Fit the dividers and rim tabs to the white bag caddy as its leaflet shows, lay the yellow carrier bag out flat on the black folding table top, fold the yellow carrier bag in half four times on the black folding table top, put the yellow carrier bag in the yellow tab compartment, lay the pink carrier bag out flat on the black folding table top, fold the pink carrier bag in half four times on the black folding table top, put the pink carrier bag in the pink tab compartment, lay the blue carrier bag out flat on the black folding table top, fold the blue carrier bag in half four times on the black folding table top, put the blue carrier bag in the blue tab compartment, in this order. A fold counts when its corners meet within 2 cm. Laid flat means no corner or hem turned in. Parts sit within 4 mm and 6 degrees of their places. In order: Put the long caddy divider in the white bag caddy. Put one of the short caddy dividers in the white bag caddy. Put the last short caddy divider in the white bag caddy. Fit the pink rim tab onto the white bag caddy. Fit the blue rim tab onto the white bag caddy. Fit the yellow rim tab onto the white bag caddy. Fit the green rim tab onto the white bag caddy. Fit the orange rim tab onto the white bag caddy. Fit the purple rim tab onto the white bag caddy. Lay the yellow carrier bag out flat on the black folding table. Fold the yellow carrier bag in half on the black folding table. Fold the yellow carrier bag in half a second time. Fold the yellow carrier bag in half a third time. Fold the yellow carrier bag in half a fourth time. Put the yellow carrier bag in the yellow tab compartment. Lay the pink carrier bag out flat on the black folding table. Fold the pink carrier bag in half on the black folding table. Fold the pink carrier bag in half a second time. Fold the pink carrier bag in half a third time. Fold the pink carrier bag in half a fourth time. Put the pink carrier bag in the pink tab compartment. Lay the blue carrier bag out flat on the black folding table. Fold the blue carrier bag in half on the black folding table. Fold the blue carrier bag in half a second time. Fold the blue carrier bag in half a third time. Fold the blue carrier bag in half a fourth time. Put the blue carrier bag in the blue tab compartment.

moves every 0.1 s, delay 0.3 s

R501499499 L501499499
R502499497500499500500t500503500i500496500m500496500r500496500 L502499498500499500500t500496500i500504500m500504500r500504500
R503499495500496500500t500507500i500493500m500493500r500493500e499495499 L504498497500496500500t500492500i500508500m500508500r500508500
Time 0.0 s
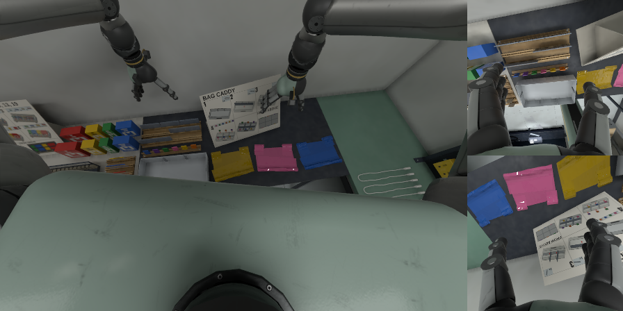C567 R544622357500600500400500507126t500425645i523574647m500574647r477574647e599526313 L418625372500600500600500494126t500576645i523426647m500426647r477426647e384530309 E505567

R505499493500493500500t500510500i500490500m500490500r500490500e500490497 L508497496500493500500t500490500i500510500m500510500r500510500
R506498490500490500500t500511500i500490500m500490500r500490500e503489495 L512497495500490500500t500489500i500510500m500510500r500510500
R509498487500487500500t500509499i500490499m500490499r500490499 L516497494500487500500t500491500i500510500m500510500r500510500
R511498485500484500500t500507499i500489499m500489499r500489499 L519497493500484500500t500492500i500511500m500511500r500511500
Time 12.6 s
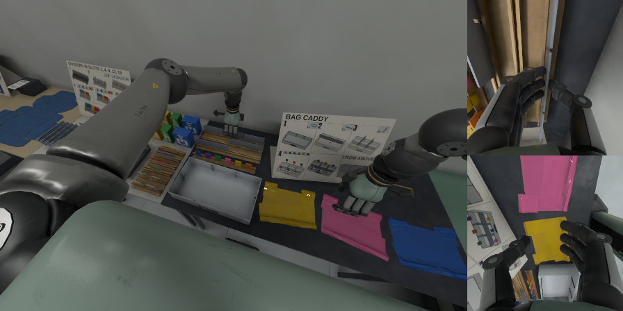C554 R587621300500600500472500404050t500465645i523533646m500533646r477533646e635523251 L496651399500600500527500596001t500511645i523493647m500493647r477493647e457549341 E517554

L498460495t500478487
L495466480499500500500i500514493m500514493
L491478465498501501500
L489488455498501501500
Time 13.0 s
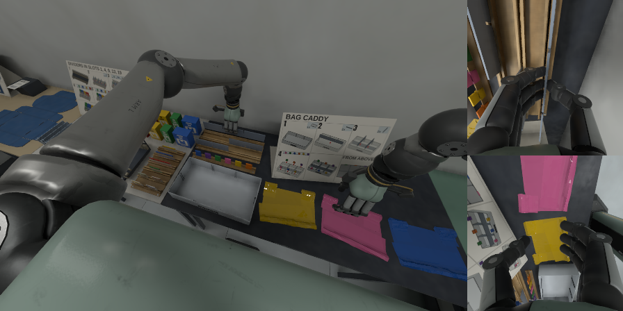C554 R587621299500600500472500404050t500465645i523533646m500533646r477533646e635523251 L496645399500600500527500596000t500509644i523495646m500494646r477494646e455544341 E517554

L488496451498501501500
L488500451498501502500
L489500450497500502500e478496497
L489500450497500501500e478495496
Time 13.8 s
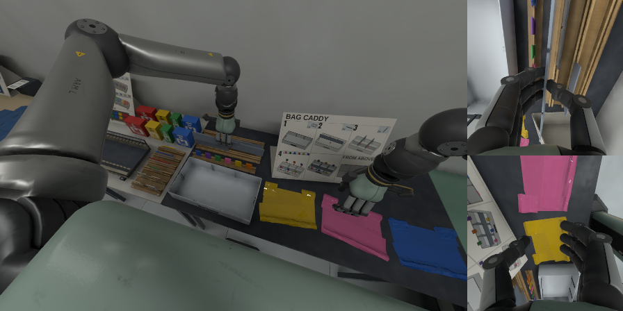C554 R587621299500600500472500404050t500465645i523533646m500533646r477533646e635522251 L489632364497600496528505596000t500509644i523494646m500494646r477494646e429532338 E517554

L489500451e490502498
L489500453497500501500e492501498
L490501457497500501500
L492502467498501501500
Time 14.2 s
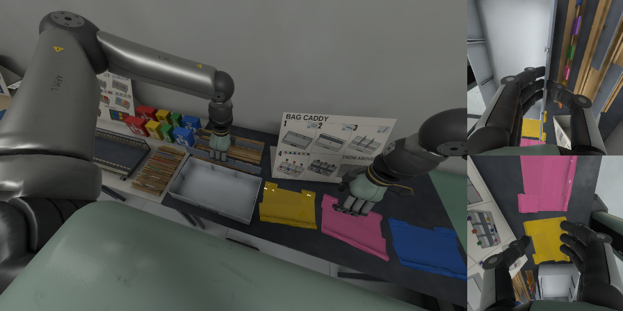C554 R587621300500600500472500404050t500465645i523533646m500533646r477533646e635523251 L485633345495600494529507595000t500509644i523494646m500494646r477494646e423529337 E517554

L495504479
L498504491
L499501497
hold
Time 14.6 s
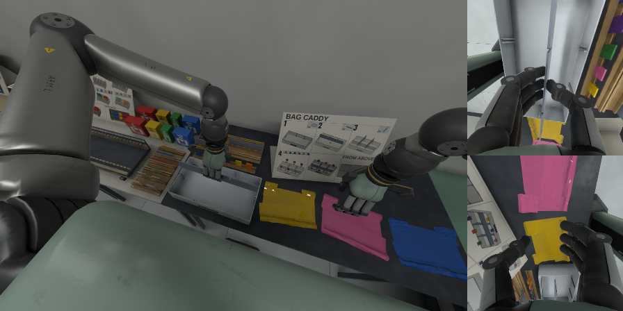C554 R587621300500600500472500404050t500465645i523533646m500533646r477533646e635522251 L481633325493599490530511595000t500509644i523494646m500494646r477494646e420530336 E517554

L499499499
hold
L498499498498500501500
L498499498497499501500
L498499498
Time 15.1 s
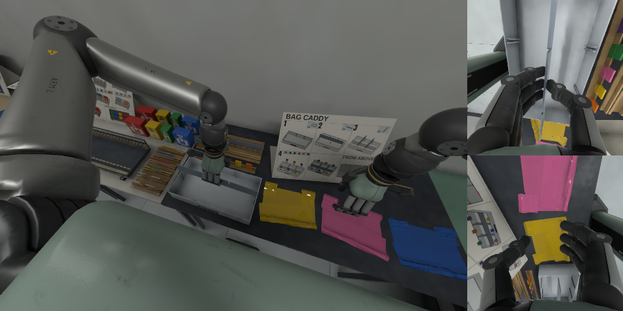C554 R587621300500600500472500404050t500465645i523533646m500533646r477533646e635522251 L481634322493599490530512595000t500509644i523494646m500494646r477494646e420531336 E517554

hold
L499501499
L499504499
L499505499
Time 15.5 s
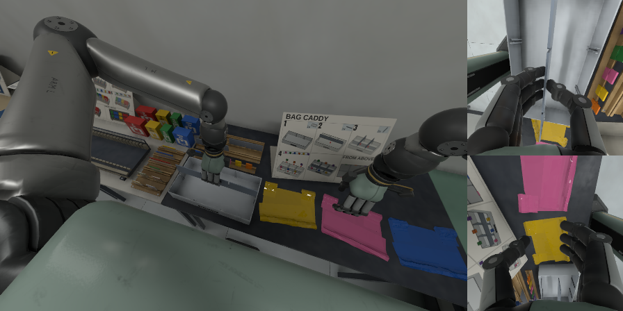C554 R587621300500600500472500404050t500465645i523533646m500533646r477533646e635522251 L480634321492599487529515595000t500509644i523494646m500494646r477494646e420531336 E517554

L500505500
L501505499
L502504498
L502503498
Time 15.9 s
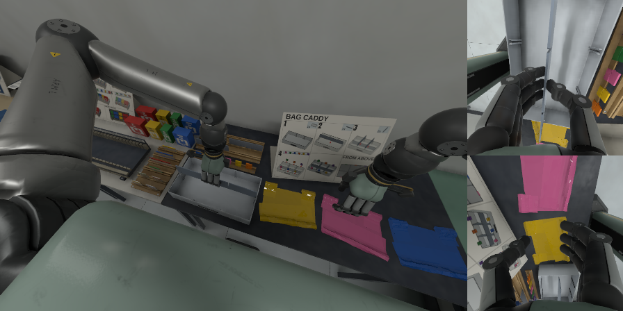C554 R587621300500600500472500404050t500465645i523533646m500533646r477533646e635522251 L480635321492599487529515594000t500509644i523494646m500494646r477494646e420532336 E517554

L500504499500500499500
L499505500499500498500
L498505500499500497500
L498504500
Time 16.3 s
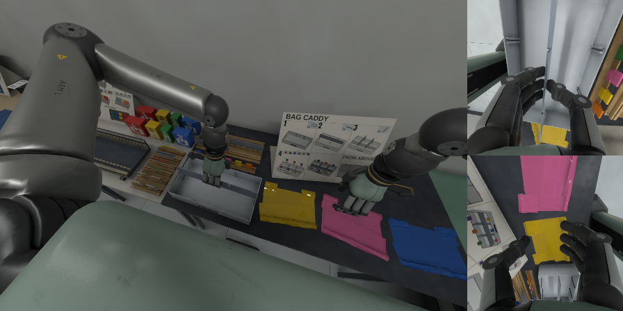C554 R587621300500600500472500404050t500465645i523533646m500533646r477533646e635522251 L481638321492599487529515594000t500509644i523494646m500494646r477494646e421533337 E517554

L499504499500500499500
L499505499
L499505499
L499505499
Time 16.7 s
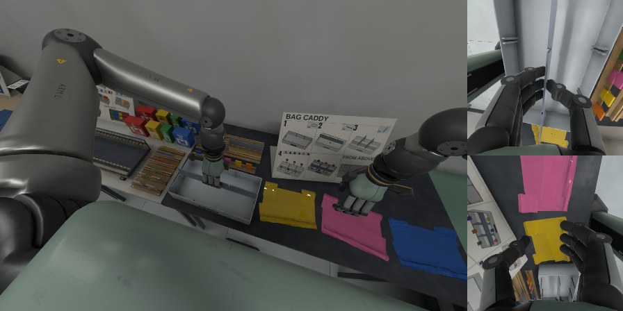C554 R587621300500600500472500404050t500465645i523533646m500533646r477533646e635522251 L480640321495599486530515594000t500509644i523494646m500494646r477494646e419535337 E517554

L499505499
L499505499
L499505499
L500505499
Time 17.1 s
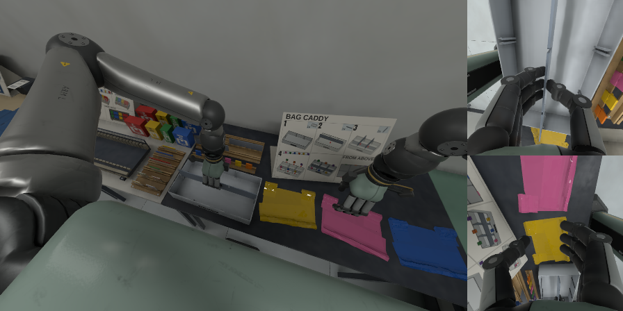C554 R587621300500600500472500404050t500465645i523533646m500533646r477533646e635522251 L480643321495599486530515594000t500509644i523494646m500494646r477494646e419537337 E517554

L500505499
L499505499
L499505499
L499505499
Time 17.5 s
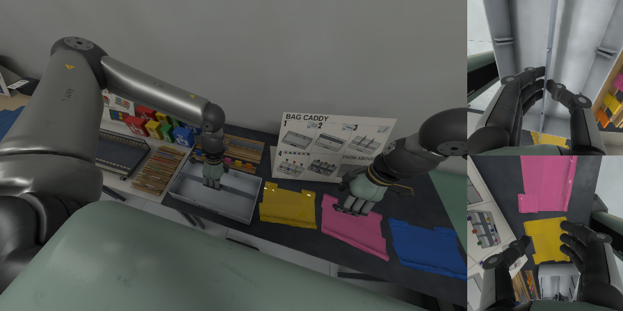C554 R587621300500600500472500404050t500465645i523533646m500533646r477533646e635522251 L480645321495599486530515594000t500509644i523494646m500494646r477494647e419539337 E517554

L499504499
L500505499
L500505499
L499505499
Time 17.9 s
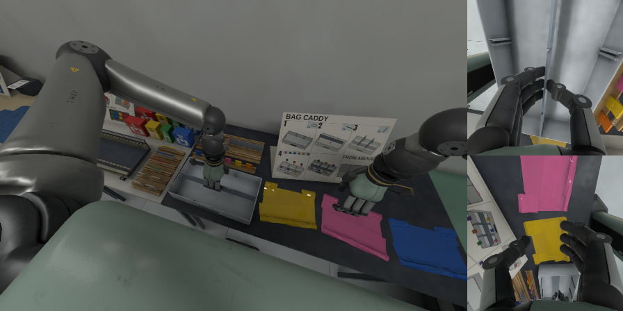C554 R587621300500600500472500404050t500465645i523533646m500533646r477533646e635522251 L480648321495599486530515594000t500509644i523494646m500494646r477494647e420541338 E517554

L499505499e503500501
L499505499
L500503500
L500501499
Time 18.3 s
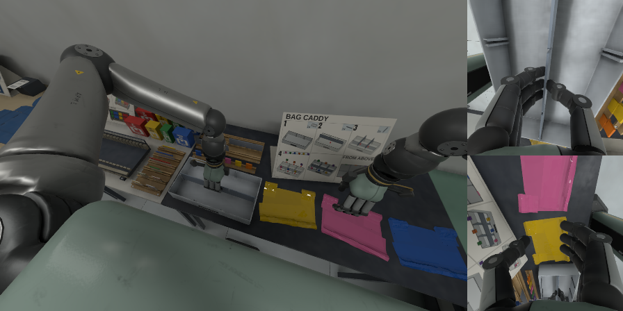C554 R587621300500600500472500404050t500465645i523533646m500533646r477533646e635522251 L480650321495599486530515594000t500509644i523494646m500494646r477494647e420542338 E517554

L499499499
Lt500479489i500515493m500515493
hold
hold
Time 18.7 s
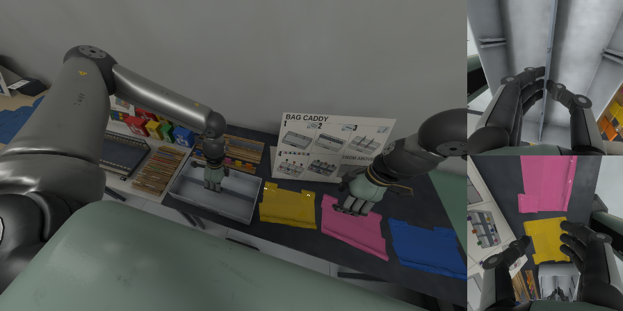C554 R587621300500600500472500404050t500465645i523533646m500533646r477533646e635523251 L480652321495599486530515594000t500509644i523494646m500494646r477494647e421543338 E517554

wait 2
Lt500485492i500511495m500510495r500510495
Lt500495498i500503499m500503499r500503499
Lt500501500i500499500m500499500r500499500
hold
Lt500501500i500499500m500499500r500499500
hold
Lt500503500i500497500m500497500r500497500
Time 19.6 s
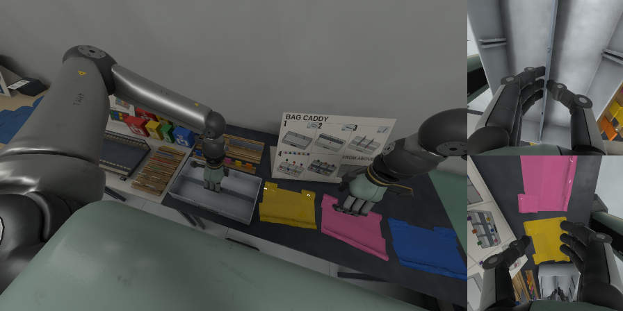C554 R587621300500600500472500404050t500465645i523533646m500533646r477533646e635523251 L480652321495599486530515594000t500511644i523493647m500493647r477493647e421542338 E517554

Lt500508500i500490499m500491499r500491499
Lt500513500i500488499m500488499r500488499
Li500489500m500489500r500489500
Lt500506500
hold
L500496499
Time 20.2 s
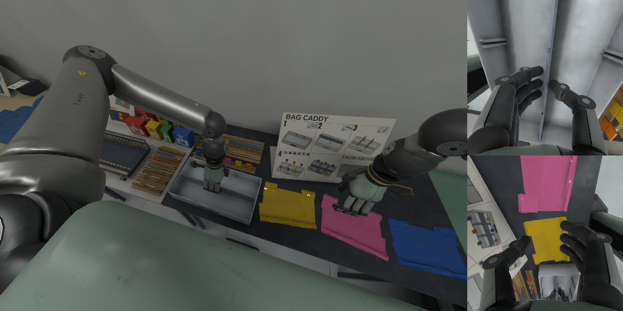C554 R587621300500600500472500404050t500465645i523533646m500533646r477533646e635523251 L480652321495599486530515594013t500517644i523486646m500486646r477486646e421542338 E517554

L500484499
L501473503
L506472517
L512478531501500499500
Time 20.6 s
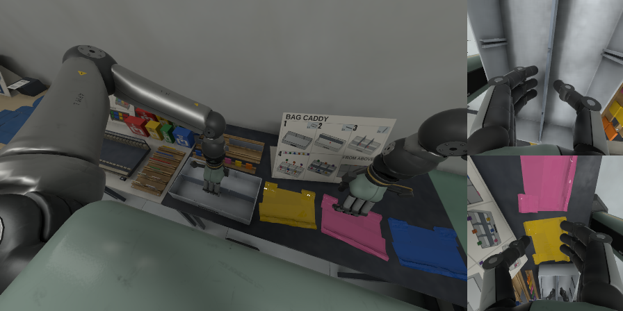C554 R587621300500600500472500404050t500465645i523533646m500533646r477533646e635523251 L480651321495599486530515594026t500523644i523480647m500480647r477479647e421542338 E517554

L516489542502499499500
L518498547e521495504
L519501549502500500500
L519501548
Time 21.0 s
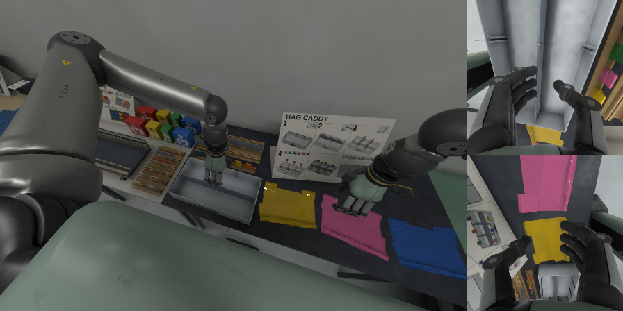C554 R587621300500600500472500404050t500465645i523533646m500533646r477533646e635523251 L483641329496599487530514594026t500523644i523479647m500479647r477479647e420536337 E517554

L518501546502499499500
L518501547503499499500
L518502548503499499500
L519502547
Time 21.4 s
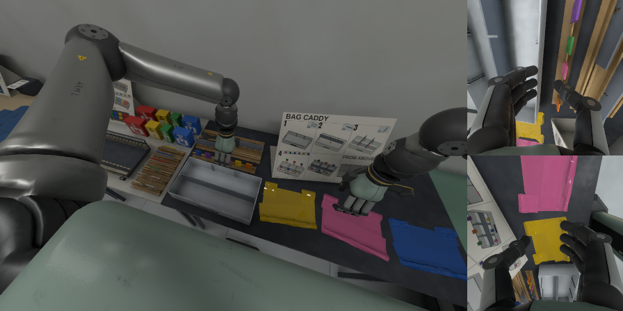C554 R587621300500600500472500404050t500465645i523533646m500533646r477533646e635522251 L490640347496599489529512595026t500523644i523479647m500479647r477479647e430534339 E517554

L517501541502499499500e537504500
L513501534e532506499
L508500524e523507499
L505500514502500500500
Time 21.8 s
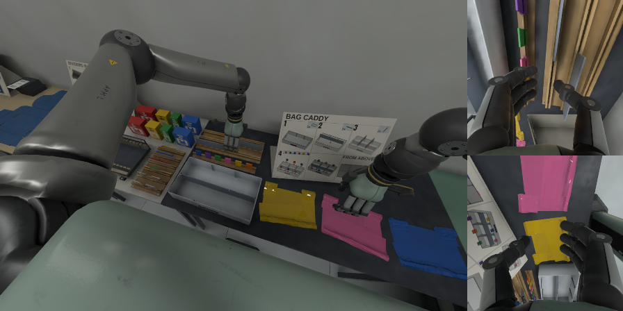C554 R587621300500600500472500404050t500465645i523533646m500533646r477533646e635522251 L499641371498600491528509596026t500523644i523479647m500479647r477479647e444537341 E517554

hold
hold
L499499499
L499499500
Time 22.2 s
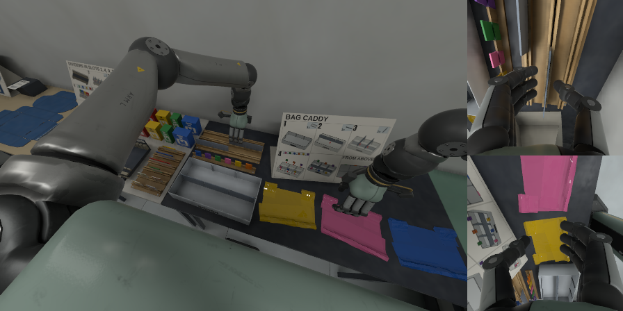C554 R587621299500600500472500404050t500465645i523533646m500533646r477533646e635523251 L503642382498600492528508596026t500523644i523479647m500479647r477479647e455539340 E517554

hold
L499501499t500499501i500502500m500502500r500502500
L499506499t500496501i500505500m500505500r500505500
L499511499
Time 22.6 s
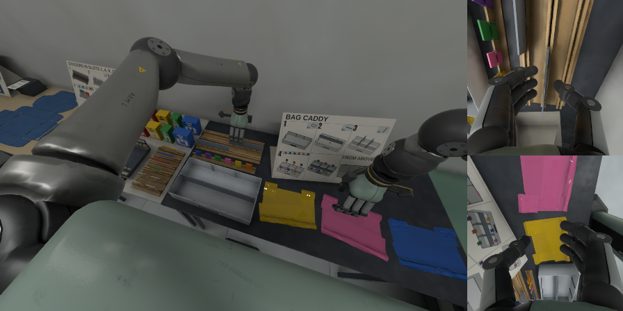C554 R587621299500600500472500404050t500465645i523533646m500533646r477533646e635523251 L504642383498600493528507596026t500523644i523479647m500479647r477479647e455539340 E517554

L500515499t500495500i500505500m500505500r500505500
L500516499t500494500i500505500m500505500r500505500
L499513499t500494500i500505500m500505500r500505500
L498508499t500494500i500505500m500505500r500505500
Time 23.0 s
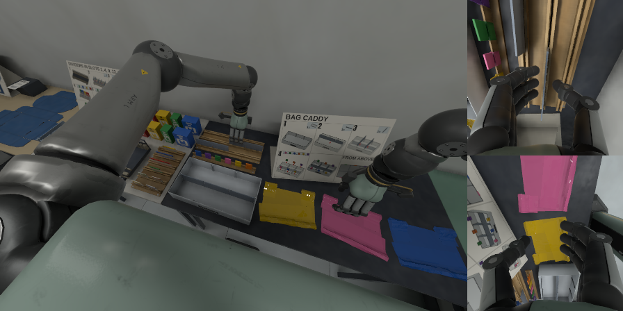C554 R587621299500600500472500404050t500465645i523533646m500533646r477533646e635523251 L504644384498600493528507596022t500522645i523482647m500482647r477482647e456541340 E517554

Lt500494500i500506500m500505500r500505500
Lt500494500i500506500m500505500r500505500
L499499499t500494500i500506500m500505500r500505500
Lt500494500m500505500r500505500
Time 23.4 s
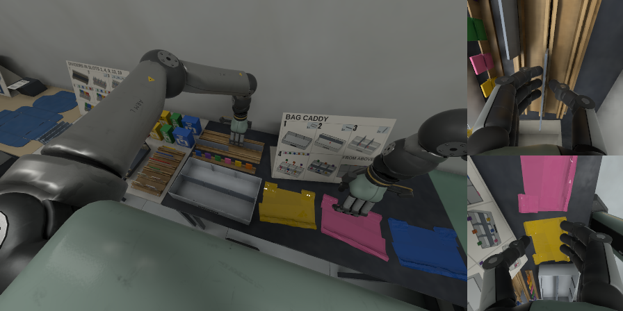C554 R587621299500600500472500404050t500465645i523533646m500533646r477533646e635523251 L504651383498600493528507596009t500515645i523488647m500488647r477488647e457545340 E517554

Lt500494497i500504498m500503498r500503498
Lt500485492i500508496m500507496r500507496
Lt500477485i500513493m500512493r500512493
Lt500476485i500514493m500513494r500513494
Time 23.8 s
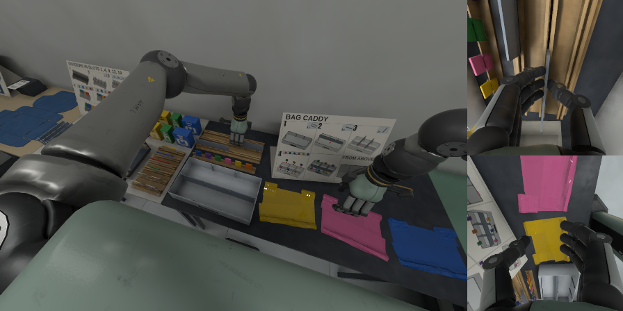C554 R587621299500600500472500404050t500465645i523533646m500533646r477533646e635523251 L504651384498600494528507596001t500510646i523493647m500492647r477492647e457545341 E517554

L499497499t500476486i500515493m500513494r500513494
L499487499
L499475499
L499462498
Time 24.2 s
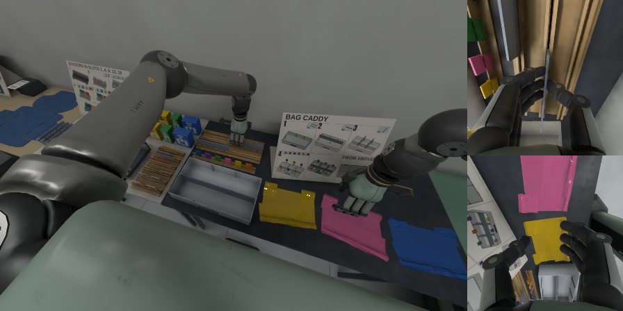C554 R587621299500600500472500404050t500465645i523533646m500533646r477533646e635523251 L504651383498600493528507596000t500508644i523493647m500493646r477493646e457545340 E517554

L498457495500502500500
L497467489500507500500
L497480483500513500500
L496492479500517501500
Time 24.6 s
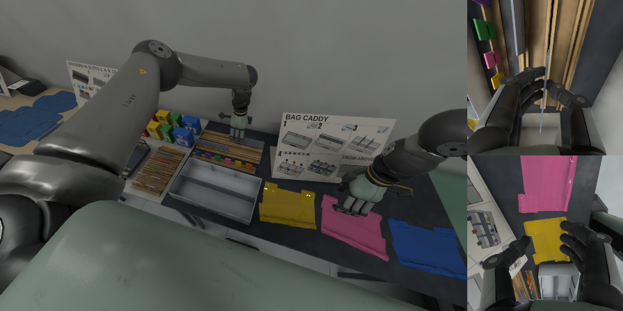C554 R587621299500600500472500404050t500465645i523533646m500533646r477533646e635523251 L504641383498600494528507596000t500508644i523494647m500493646r477493646e454539340 E517554

L496497478500518501500
L496500477500518501500
L496500477500519501500
L496500476500519501500e497489497
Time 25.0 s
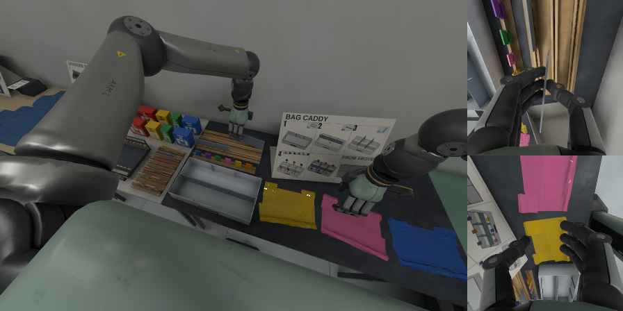C554 R587621299500600500472500404050t500465645i523533646m500533646r477533646e635523251 L503632378497600495541506591000t500508644i523494647m500493646r477493646e449531339 E517554

L496499476500518501500e498489497
L496499476500518501500
L496500476500519501500
L496500476501519501500
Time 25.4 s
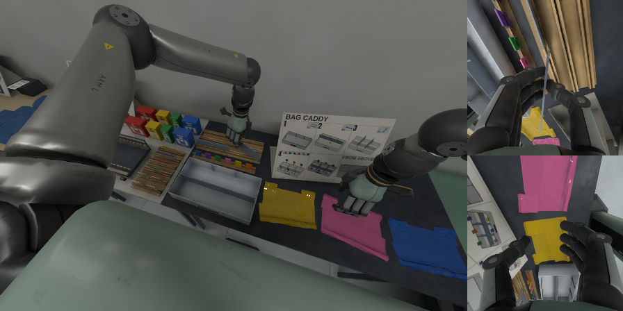C554 R587621299500600500472500404050t500465645i523533646m500533646r477533646e635523251 L502632367493600497568507573000t500508644i523494647m500493646r477493646e446526338 E517554

L496499476501518501500
L496499476500518501500
L496500476500518501500
L496500476500518501500
